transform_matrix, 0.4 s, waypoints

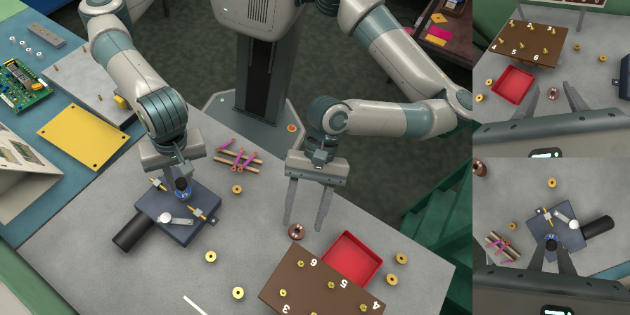R 686 107 105, 0 0 -100, 72 -70 0, 27. L 634 403 80, 56 16 -81, 28 -96 0, 62. Base. Camera 956 373 797, -48 -22 -85, -45 89 3
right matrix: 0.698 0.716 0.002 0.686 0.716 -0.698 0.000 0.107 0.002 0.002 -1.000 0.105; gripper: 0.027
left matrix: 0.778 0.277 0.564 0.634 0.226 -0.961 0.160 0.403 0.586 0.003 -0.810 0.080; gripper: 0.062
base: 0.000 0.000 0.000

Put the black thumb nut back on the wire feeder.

right matrix: 0.698 0.716 0.003 0.686 0.716 -0.698 0.000 0.107 0.002 0.002 -1.000 0.099; gripper: 0.000
left matrix: 0.778 0.277 0.564 0.634 0.226 -0.961 0.160 0.402 0.586 0.003 -0.810 0.080
